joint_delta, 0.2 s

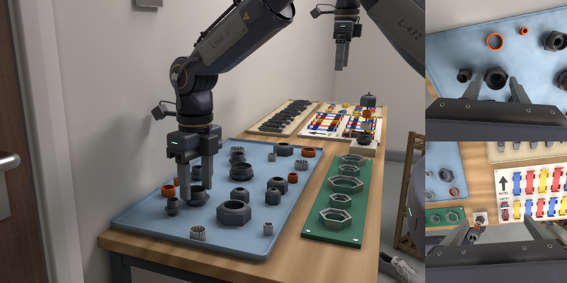R joints 4 3 -16 95 -19 75 -16, 372 -403 1055, 1 0 -100, 0 -100 0, 110. L joints -8 50 -3 78 -21 56 3, 566 162 857, 0 0 -100, -25 -97 0, 54. Torso joints 490. Base. Camera 240 806 1164, 39 -88 -28, -91 -41 -1

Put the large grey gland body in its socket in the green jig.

L502500501504499492498478 B500500500
